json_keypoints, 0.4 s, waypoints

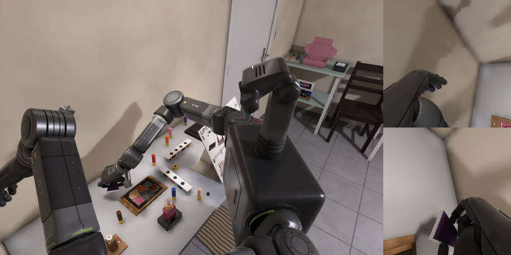R 526 -260 922, 4 -24 -97, 99 15 1, 22, tips 17 21 106, 17 72 107, 6 45 63, -10 43 56, -22 42 51. L 558 70 1297, 0 0 -100, -100 0 0, 96, tips 15 12 123, 21 -106 124, 4 -106 125, -13 -107 122, -28 -104 102. Base. Camera 210 424 1732, -4 -81 -58, -100 4 1
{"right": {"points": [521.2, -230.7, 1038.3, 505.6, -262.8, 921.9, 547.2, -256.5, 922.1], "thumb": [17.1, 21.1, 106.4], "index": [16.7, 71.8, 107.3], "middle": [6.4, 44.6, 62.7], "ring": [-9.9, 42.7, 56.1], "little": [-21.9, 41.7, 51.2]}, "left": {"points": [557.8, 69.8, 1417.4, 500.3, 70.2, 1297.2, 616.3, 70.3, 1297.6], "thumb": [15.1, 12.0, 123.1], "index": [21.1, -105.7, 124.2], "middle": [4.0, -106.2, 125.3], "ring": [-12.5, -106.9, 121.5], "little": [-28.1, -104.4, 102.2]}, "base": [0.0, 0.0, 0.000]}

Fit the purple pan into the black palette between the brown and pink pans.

{"right": {"points": [470.7, -234.8, 1037.0, 446.6, -256.8, 920.8, 471.8, -266.9, 920.6], "thumb": [16.1, 27.0, 104.4], "index": [17.6, 65.3, 105.4], "middle": [6.4, 44.6, 62.6], "ring": [-9.9, 42.8, 55.8], "little": [-21.2, 40.9, 52.0]}, "left": {"points": [559.1, 70.4, 1417.2, 500.9, 70.2, 1297.3, 616.9, 70.3, 1297.1]}, "base": [-0.2, -0.4, 0.000]}
